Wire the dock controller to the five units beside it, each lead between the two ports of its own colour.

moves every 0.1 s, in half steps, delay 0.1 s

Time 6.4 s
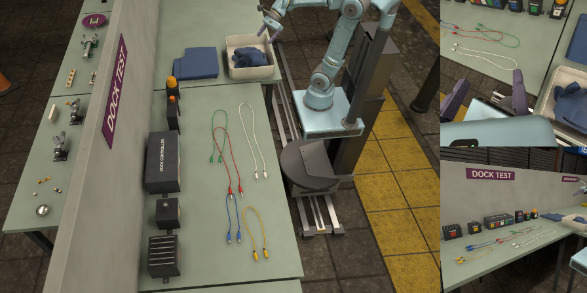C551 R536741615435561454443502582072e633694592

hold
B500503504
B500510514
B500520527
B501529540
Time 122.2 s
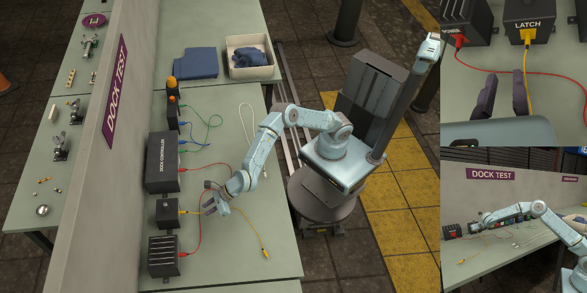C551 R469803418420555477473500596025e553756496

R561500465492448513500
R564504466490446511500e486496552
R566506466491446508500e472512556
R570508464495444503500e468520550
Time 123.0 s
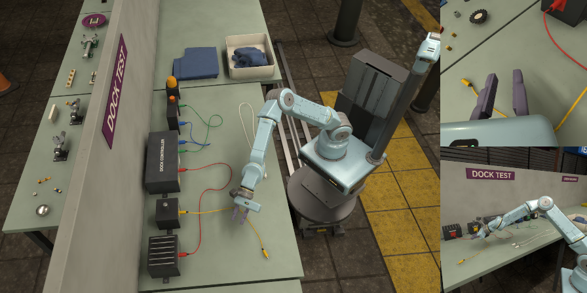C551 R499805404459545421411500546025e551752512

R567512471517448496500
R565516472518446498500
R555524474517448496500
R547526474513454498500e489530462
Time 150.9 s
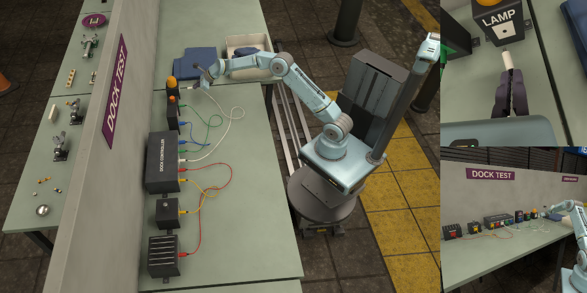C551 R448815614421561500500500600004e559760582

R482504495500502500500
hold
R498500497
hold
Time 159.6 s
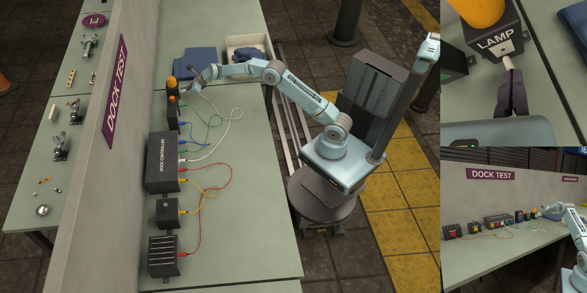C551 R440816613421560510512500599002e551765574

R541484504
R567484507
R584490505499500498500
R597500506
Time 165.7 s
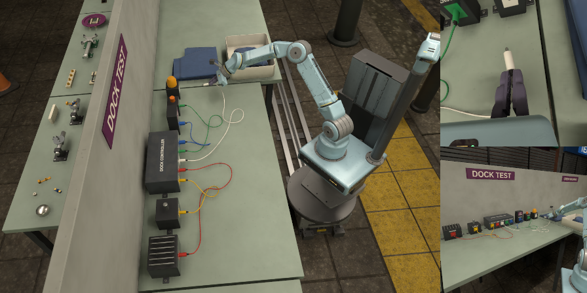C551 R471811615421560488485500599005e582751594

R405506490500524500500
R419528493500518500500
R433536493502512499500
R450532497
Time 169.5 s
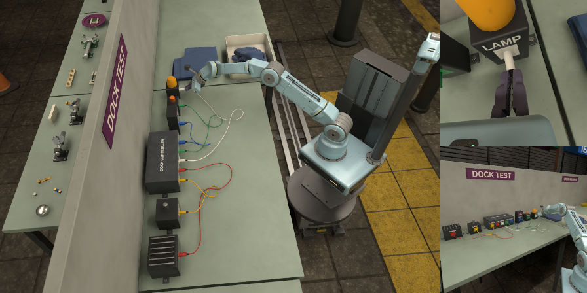C551 R438816613421562500500500600005e550770578

R472500490
hold
R478500493
R483500492
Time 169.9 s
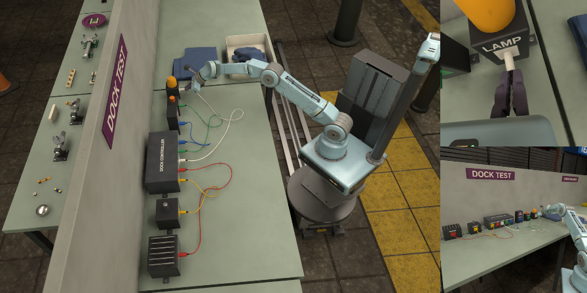C551 R438816613422562500500500600005e549771578

R488500493
R492500496
R497500495
R499500496499500503500
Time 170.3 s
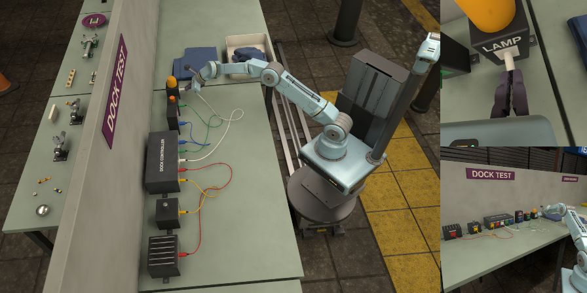C551 R438816613421561500500499600005e550770578

R501500497
R502500499
hold
hold
R502500499500500500520
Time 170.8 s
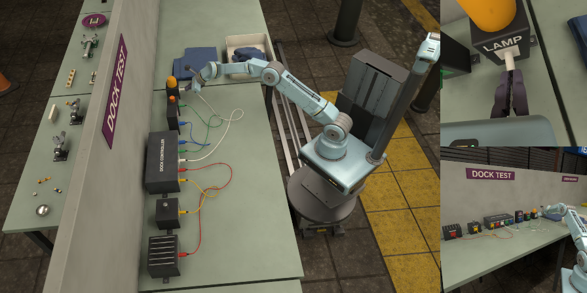C551 R438816612420560500500500600005e551769579

hold
hold
hold
hold
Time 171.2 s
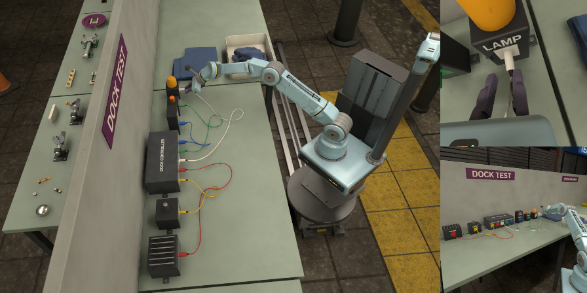C551 R438816612420560500500499600026e551769579

hold
R509492499
R524480501
R540464503
R554450505
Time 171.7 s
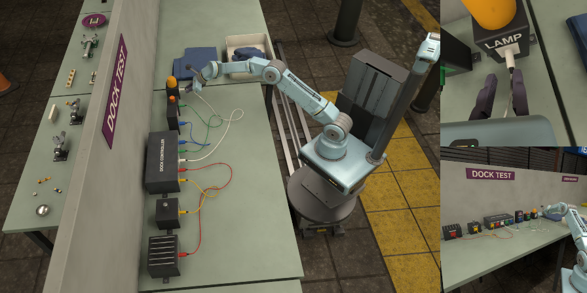C551 R439815612420560500500499600026e553766579

R558434505
R556422502
R545422499
R536432500
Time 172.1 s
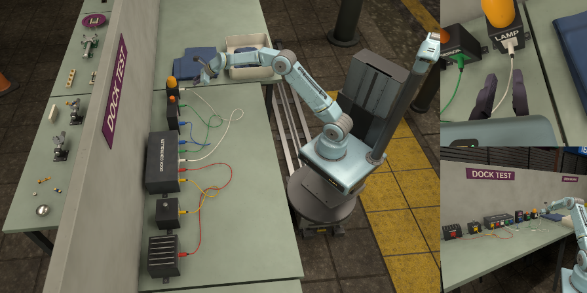C551 R452801613420560500500499600026e564752578

R524448501
R517462501
R510476501
hold
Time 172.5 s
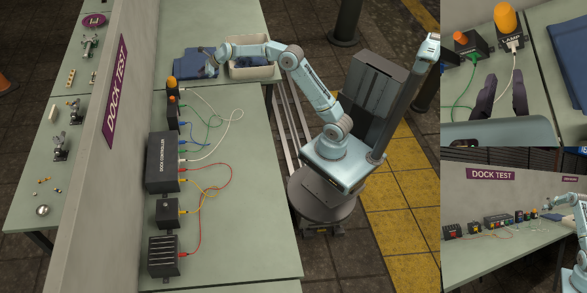C551 R458788613420560500500500600026e570745575

R500498500
hold
hold
hold
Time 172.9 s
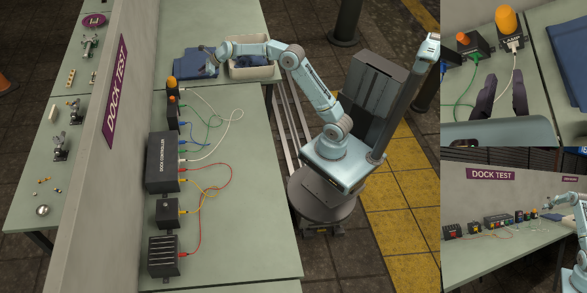C551 R459787613420560500500500600026e570744575

hold
hold
hold
hold
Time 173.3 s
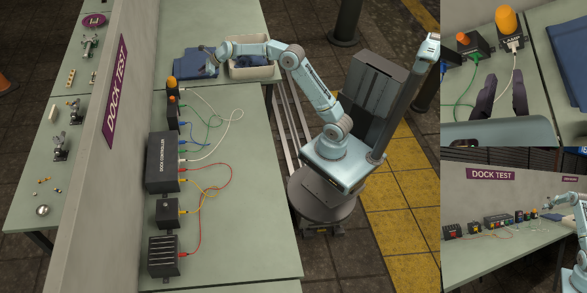C551 R459787613420560500500500600026e570744575

hold
hold
hold
hold
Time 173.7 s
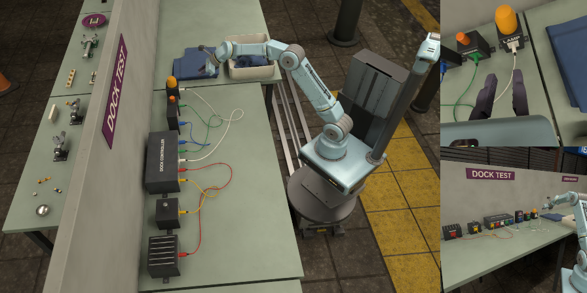C551 R459787613420560500500500600026e570744575

done
